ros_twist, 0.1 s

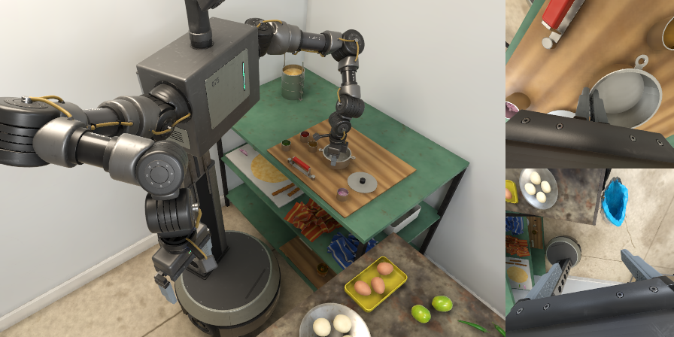R 372 -516 464, 0 0 -100, 0 -100 0, 110. L 369 370 54, 0 0 -100, -16 99 0, 4. Base. Camera 722 -780 1163, -40 60 -70, 85 52 -4

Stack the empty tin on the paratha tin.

right_twist: {linear: {x: 0.000, y: 0.000, z: 0.000}, angular: {x: 0.00, y: 0.00, z: 0.00}}
right_gripper: {position: 0.110}
left_twist: {linear: {x: -0.055, y: 0.049, z: 0.127}, angular: {x: -0.01, y: 0.01, z: -0.05}}
left_gripper: {position: 0.000}
cmd_vel: {linear: {x: 0.000, y: 0.000}, angular: {z: 0.00}}
